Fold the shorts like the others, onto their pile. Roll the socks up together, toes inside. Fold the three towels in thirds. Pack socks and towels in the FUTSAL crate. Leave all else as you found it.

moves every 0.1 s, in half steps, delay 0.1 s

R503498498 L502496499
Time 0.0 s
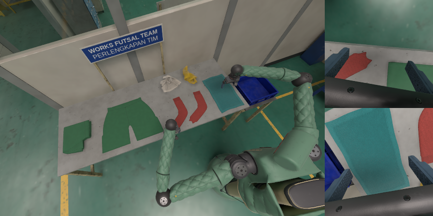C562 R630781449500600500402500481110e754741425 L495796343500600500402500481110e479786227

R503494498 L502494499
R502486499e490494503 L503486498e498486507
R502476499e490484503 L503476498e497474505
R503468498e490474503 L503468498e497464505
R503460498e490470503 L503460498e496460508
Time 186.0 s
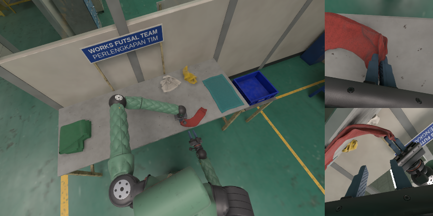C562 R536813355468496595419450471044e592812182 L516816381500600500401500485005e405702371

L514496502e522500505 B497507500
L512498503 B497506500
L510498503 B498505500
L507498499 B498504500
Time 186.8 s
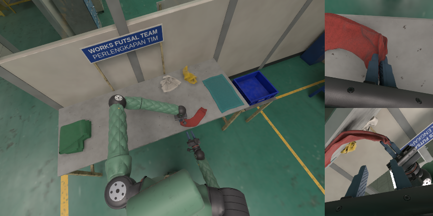C562 R533813353468496595419450471044e589811181 L516816381500600501401500485005e405702370

R501504504500500497512 L507498499500498500500
R502512509502500493500 L514500502500496500500
R504522517503500490500 L522502503500494500500
R504528525504500489500 L529502505500494500500
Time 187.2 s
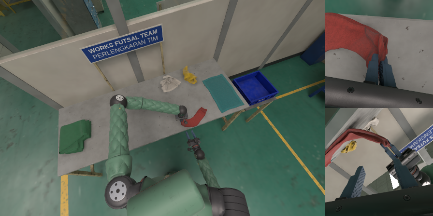C562 R534816356468497595417454470056e590812183 L519816382500600500402500483005e408703371

R502526532504502486500 L531502503500492500500
R501524533503502485500 L528502503500490500500
R496516537503500490500 L522502503500492500500
R493510539 L518502503500494500500
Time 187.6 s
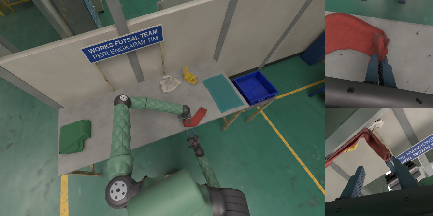C562 R534822363468497595413462469056e590814191 L525817383500600500403500476005e413705372

R491508540 L514502502500494500500e522508503
R490504539 L510502503502494499500e517506502
R489502532 L506500501502496499500
R492498522 L502500499500498500500
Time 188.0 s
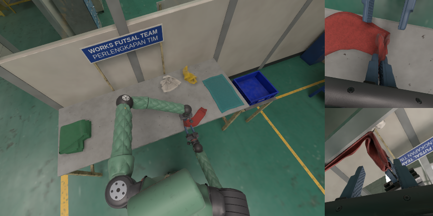C562 R532824371468496595413462469056e589816199 L528819384500600500404500472005e416706372

R495498509
hold
R499498498
hold
hold
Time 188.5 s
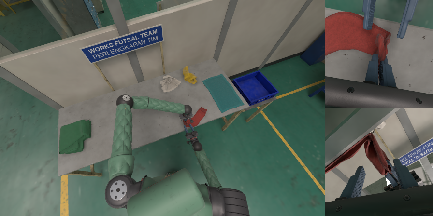C562 R532824373468497595413462469056e588817201 L528819384500600500404500472005e416706372

hold
R496496498
L496496498
hold
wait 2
